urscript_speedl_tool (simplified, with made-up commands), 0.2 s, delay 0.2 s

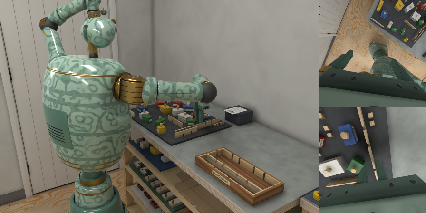R 209 612 1458, 1 100 -1, 54 -1 -84, 22. L -329 195 1563, 6 100 7, 77 0 -64, 110. Base. Camera 680, 0 34 94, 100 1 0

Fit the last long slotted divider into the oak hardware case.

right: speedl(in_tool([-0.002, 0.000, 0.026, 0.00, 0.00, 0.00]), a=5)
right: rq_move(204)
left: speedl(in_tool([0.000, 0.000, 0.000, 0.00, 0.00, 0.00]), a=5)
left: rq_move(0)
set_base([0.000, 0.000, 0.00])
